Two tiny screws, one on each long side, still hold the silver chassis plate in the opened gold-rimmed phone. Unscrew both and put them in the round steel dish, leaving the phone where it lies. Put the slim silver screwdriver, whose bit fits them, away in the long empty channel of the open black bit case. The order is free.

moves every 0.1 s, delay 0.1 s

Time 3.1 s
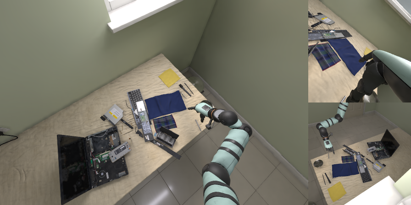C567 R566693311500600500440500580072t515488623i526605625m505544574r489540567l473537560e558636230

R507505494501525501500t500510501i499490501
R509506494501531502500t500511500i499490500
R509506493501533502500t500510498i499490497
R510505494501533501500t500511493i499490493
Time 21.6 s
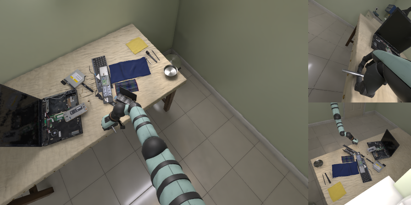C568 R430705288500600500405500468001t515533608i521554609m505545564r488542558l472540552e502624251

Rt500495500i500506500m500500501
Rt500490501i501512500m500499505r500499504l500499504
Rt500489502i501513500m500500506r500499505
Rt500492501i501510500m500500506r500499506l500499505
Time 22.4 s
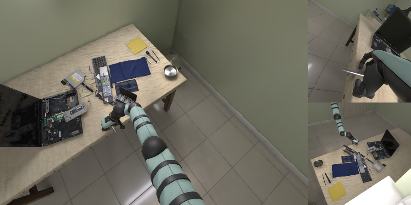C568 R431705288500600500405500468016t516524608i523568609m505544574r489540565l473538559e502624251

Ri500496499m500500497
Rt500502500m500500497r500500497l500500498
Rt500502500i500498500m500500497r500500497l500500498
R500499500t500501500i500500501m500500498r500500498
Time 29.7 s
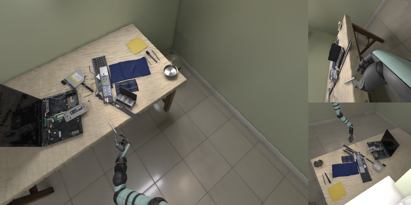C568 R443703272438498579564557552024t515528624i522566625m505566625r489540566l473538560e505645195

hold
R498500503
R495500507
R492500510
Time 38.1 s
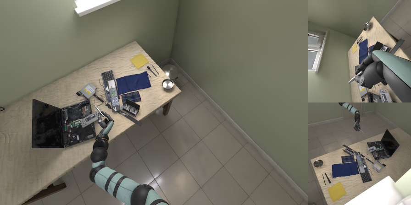C568 R422678302439498579564557551000t515539623i521555626m505550624r488543555l472540551e492641207

B501501500
B507503500
B515508500
B524513500
B533517499
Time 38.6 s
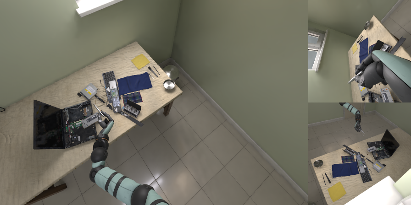C567 R420677306439499579565557550000t515539623i521555626m505550624r488543555l472540551e491640211

B541521499
B547525499
B552527500
B555529500
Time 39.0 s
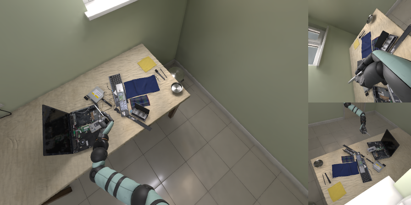C569 R415674303439498579564557551000t515539623i521555626m505550624r488543555l472540551e488638207

B558530499
B559531499
B558530499
B555529499
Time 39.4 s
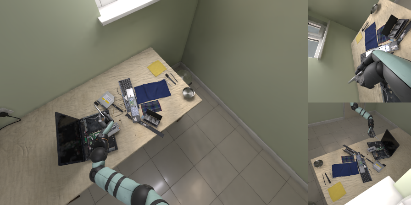C568 R423675303439498579564557551000t515539623i521555626m505550624r488543555l472540551e492639208

B552527499
B547524500
B540521500
B533517499
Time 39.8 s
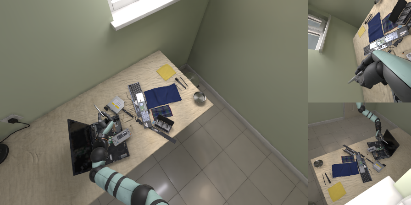C568 R422673304439498579564557551000t515539623i521555626m505550624r488543555l472540551e494637208

B525513499
B516508500
hold
hold
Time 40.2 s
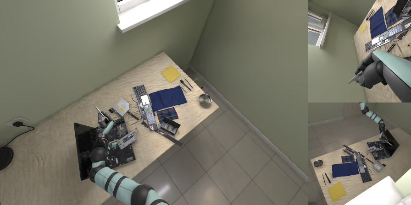C567 R421671303439498579564557551000t515539623i521555626m505550624r488543555l472540551e491635209

Rt499509497i499488495m500500501
hold
hold
R507503498498497495500
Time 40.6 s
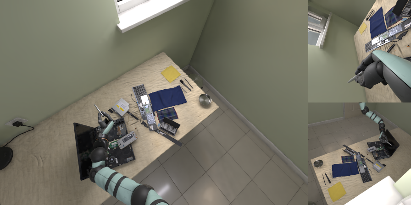C567 R421671303439498579564557551000t514539624i521554625m505551624r488543555l472540551e491635209

R514505496496494489500
R522509495494491483500t501511497m500499499
R524509494493488479500t501510497i499490496
R528510493493487478500t501511496i499489496
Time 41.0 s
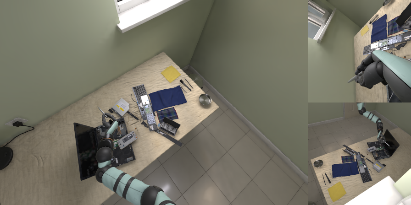C567 R428674301432517571569548554000t514539624i521554625m505551624r488543555l472540551e500638207

R526510493492487478500t501509496
R526510494492487477500
R525510494492487477500
R525511493492487478500
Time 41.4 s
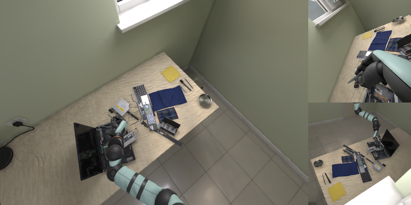C567 R440680297431549554571531563000t514538623i521553625m505551624r488543555l472540551e513642204

R524511493492487478500
R525511494493488477500
R524511494493488477500t501511497
R524511494492487477500t501513496i499489495m500499499
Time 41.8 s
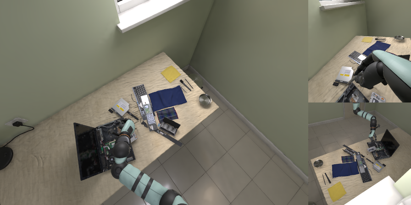C567 R451686294444576534566515574000t514538623i521553625m505550624r488543555l472540551e517643203

R523512494492487477500t502515495i499488494m500498499
R523513493492488477500t502516494i499487494m500497498
R523513493492488477500t502515494
R521513493492488478500
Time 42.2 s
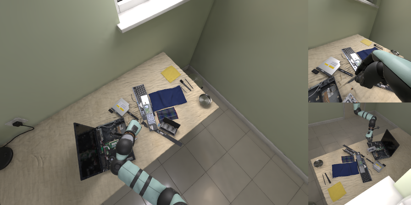C567 R463692290469594515553504584000t514539623i521554625m505551624r488543555l472540551e515642205

R517516491492489480500
R507522486495492486500
R498527482497495491500t501511496i499489495m500498499
R491532478498498495500t501508497i499490496m500499500
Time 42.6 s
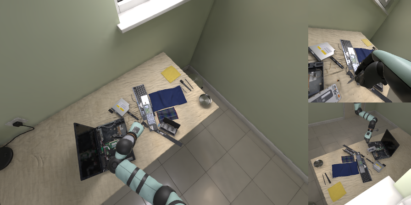C567 R469701284492600503541500591000t514539623i521554625m505551624r488543555l472540551e512642206

R485532478t501510497i499489496
R486528480
R490521485t502512496i499488495m500498499
R494511493t502514495i499487494m500497499
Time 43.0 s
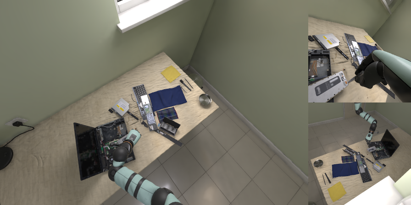C567 R464714275496600502540500591000t514539624i521554626m505551624r488543555l472540551e510641204

R498503498t502512495m500498499
Rt501510496i499489495m500500499
Rt501509497i499490496m500501500
hold
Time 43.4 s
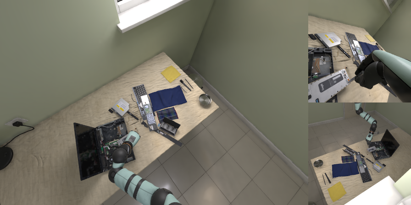C567 R463716274495600502540500591000t515538623i521554625m505551623r488543555l472540551e509641204

Rm500500501
R501500500
hold
hold
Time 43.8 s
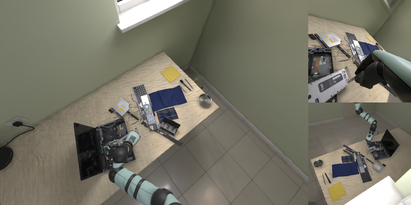C567 R463716274495600502540500591000t515538624i521554625m505551624r488543555l472540551e509641204

hold
R501501500499503500500
R502503500498508501500
R502505501497512502500
R504506501496514502500
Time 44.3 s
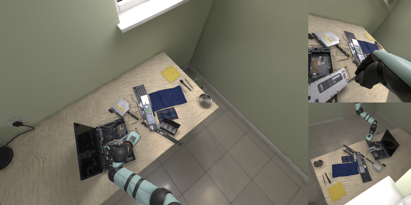C567 R463716274494600501546502589000t515538624i521554625m505551624r488543555l472540551e508641205

R503505501496513501500
R502504501497510501500
hold
hold
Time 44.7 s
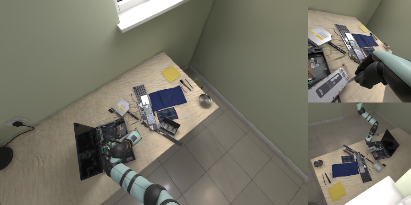C567 R464719274492600497561507579000t515538624i521554625m505551624r488543555l472540551e502639208

hold
hold
R500501500
R500503499
R500504499500501500500
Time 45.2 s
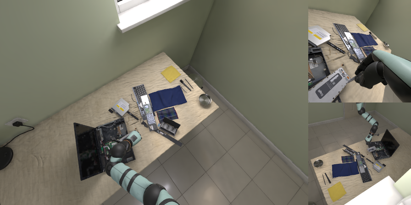C567 R465719274492600497562508578000t515538624i521554625m505551624r488543555l472540551e502639209

R500503500
hold
R500501500
hold
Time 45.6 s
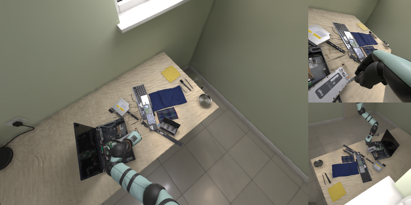C567 R465720274492600497563508578000t515538624i521554625m505551624r488543555l472540551e502639209

hold
R500497500
R500495500
hold
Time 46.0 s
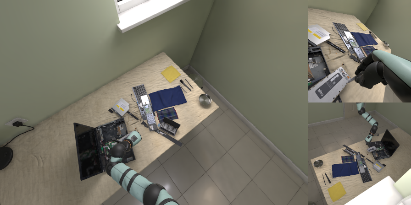C567 R465720274492600497563508578000t515538624i521554625m505551624r488543555l472540551e502639209

hold
R500501501
hold
R500501500
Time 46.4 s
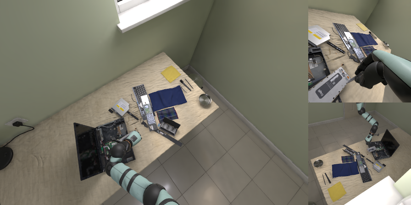C567 R465719274492600497562508578000t515538624i521554625m505551624r488543555l472540551e502639209

Rt502509497m500499499
hold
hold
hold
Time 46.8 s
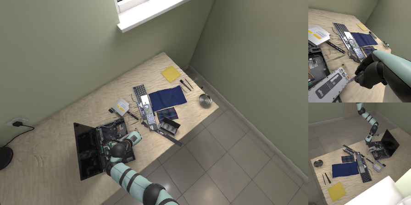C567 R465720274492600497563508578000t515538624i521554625m505551624r488543555l472540551e502639209

R500501500
hold
R500501500
R499501500
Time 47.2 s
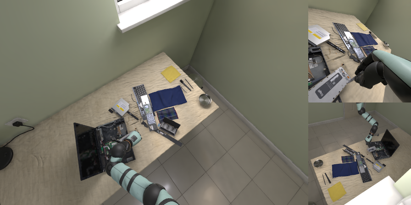C567 R465720274492600497562508578000t515538624i521554625m505551624r488543555l472540551e502639209

R500501500
hold
hold
hold
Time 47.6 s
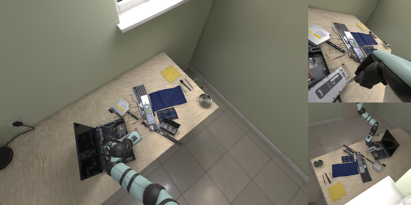C567 R465720274492600497562508578000t515538624i521554625m505551624r488543555l472540551e502639209

R500498500
R500497500
R499498500
R499499501
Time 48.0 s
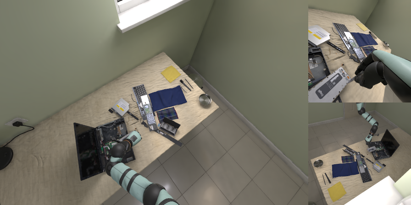C567 R465719274492600497563508578000t515538624i521554625m505551624r488543555l472540551e502639209

R499500501
R500501500
hold
hold
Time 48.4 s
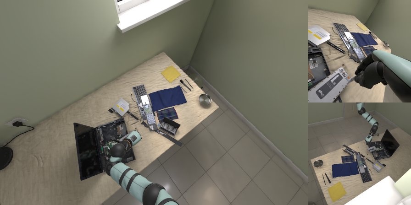C567 R464720275492600497563508578000t515538624i521554625m505551624r488543555l472540551e501639209

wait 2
R500501501
R500502501
R500502500
hold
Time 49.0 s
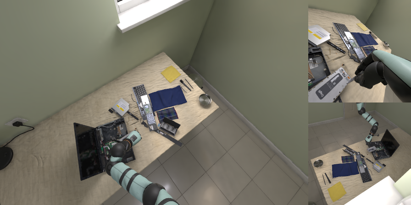C567 R464720275492600497562508578000t515538624i521554625m505551624r488543555l472540551e501639209

hold
hold
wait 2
R501501502498500501500t501509497m500500501
R503502503497499503500
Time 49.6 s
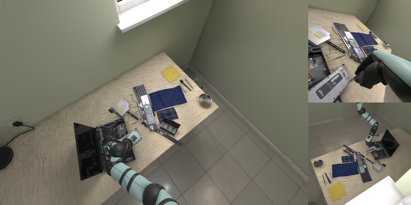C567 R464720275491600497562508578000t515538624i521554625m505551624r488543555l472540551e501639209

R504503503497499504500
R505504502497500504500
R504504502498500505500
R505504502498500505500
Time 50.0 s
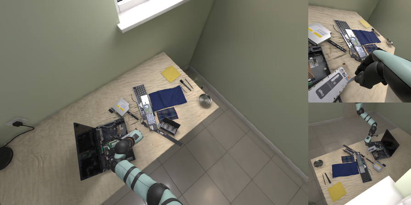C567 R466722276486599492561515578000t515538624i521554625m505551624r488543555l472540551e505640209

R505504501498500505500
R504503502499500505500
R504504501499500505500
R503503501499500504500
